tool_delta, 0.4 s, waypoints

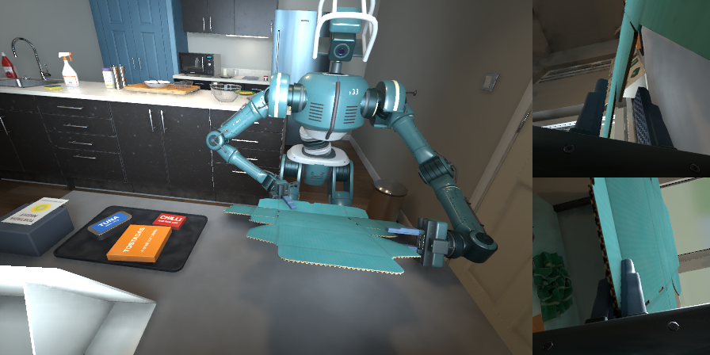R 120 493 728, 35 -3 -94, 0 -100 4, 3. L 337 403 483, -99 0 10, -4 91 -41, 29. Base. Camera 477, 2 46 89, 100 -5 0

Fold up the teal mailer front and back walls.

R500493499504500501497 L499500546500504500471 B500500500
